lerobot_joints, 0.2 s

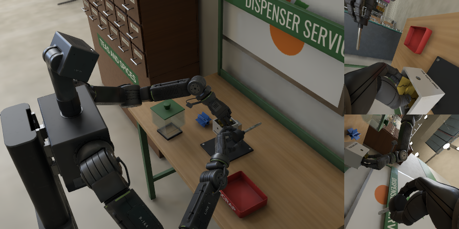R joints 18 50 -31 116 16 5 -33, 562 -151 1048, 99 14 0, -13 90 41, 33, tips 14 16 105, 20 61 105, 5 62 105, -9 36 47, -18 35 43. L joints 54 22 -46 77 63 -62 -61, 645 64 921, 48 4 -88, -8 100 0, 22, tips 13 -22 104, 20 -56 105, 5 -58 105, -9 -34 52, -18 -34 47. Torso joints 720. Base. Camera 1 -973 1945, 29 73 -62, 91 -42 -7
{"right_j1.pos": 18.4, "right_j2.pos": 49.9, "right_j3.pos": -30.8, "right_j4.pos": 115.5, "right_j5.pos": 16.3, "right_j6.pos": 5.4, "right_j7.pos": -33.1, "right_grip.pos": 41, "right_thumb_x.pos": 13.6, "right_thumb_y.pos": 15.8, "right_thumb_z.pos": 104.5, "right_index_x.pos": 19.7, "right_index_y.pos": 61.5, "right_index_z.pos": 105.4, "right_middle_x.pos": 5.1, "right_middle_y.pos": 61.9, "right_middle_z.pos": 105.2, "right_ring_x.pos": -8.7, "right_ring_y.pos": 35.8, "right_ring_z.pos": 47.1, "right_little_x.pos": -18.3, "right_little_y.pos": 35.1, "right_little_z.pos": 42.5, "left_j1.pos": 53.7, "left_j2.pos": 21.8, "left_j3.pos": -45.7, "left_j4.pos": 77.2, "left_j5.pos": 62.9, "left_j6.pos": -62.3, "left_j7.pos": -60.8, "left_grip.pos": 28, "left_thumb_x.pos": 12.6, "left_thumb_y.pos": -21.9, "left_thumb_z.pos": 104.0, "left_index_x.pos": 20.0, "left_index_y.pos": -56.0, "left_index_z.pos": 104.9, "left_middle_x.pos": 5.5, "left_middle_y.pos": -57.8, "left_middle_z.pos": 105.0, "left_ring_x.pos": -8.8, "left_ring_y.pos": -34.3, "left_ring_z.pos": 51.8, "left_little_x.pos": -18.3, "left_little_y.pos": -33.8, "left_little_z.pos": 46.6, "t1.pos": 719.7, "forward.pos": 0.0, "left.pos": 0.0, "turn_left.pos": 0.0}

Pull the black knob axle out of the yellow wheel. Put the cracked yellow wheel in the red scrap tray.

{"right_j1.pos": 18.2, "right_j2.pos": 49.6, "right_j3.pos": -30.7, "right_j4.pos": 115.7, "right_j5.pos": 16.1, "right_j6.pos": 5.2, "right_j7.pos": -33.3, "right_grip.pos": 23, "right_thumb_x.pos": 15.2, "right_thumb_y.pos": 45.7, "right_thumb_z.pos": 94.4, "right_index_x.pos": 18.7, "right_index_y.pos": 45.7, "right_index_z.pos": 101.4, "right_middle_x.pos": 4.8, "right_middle_y.pos": 46.4, "right_middle_z.pos": 99.4, "right_ring_x.pos": -9.0, "right_ring_y.pos": 35.2, "right_ring_z.pos": 47.0, "right_little_x.pos": -18.0, "right_little_y.pos": 35.1, "right_little_z.pos": 42.4, "left_j1.pos": 53.5, "left_j2.pos": 22.0, "left_j3.pos": -45.6, "left_j4.pos": 77.5, "left_j5.pos": 62.9, "left_j6.pos": -62.3, "left_j7.pos": -60.8, "left_grip.pos": 25, "left_thumb_x.pos": 12.6, "left_thumb_y.pos": -23.5, "left_thumb_z.pos": 103.5, "left_index_x.pos": 20.0, "left_index_y.pos": -56.5, "left_index_z.pos": 104.9, "left_middle_x.pos": 5.2, "left_middle_y.pos": -55.5, "left_middle_z.pos": 104.3, "left_ring_x.pos": -8.8, "left_ring_y.pos": -34.3, "left_ring_z.pos": 52.8, "left_little_x.pos": -17.4, "left_little_y.pos": -33.8, "left_little_z.pos": 47.6, "t1.pos": 719.8, "forward.pos": -0.1, "left.pos": 0.1, "turn_left.pos": 0.0}
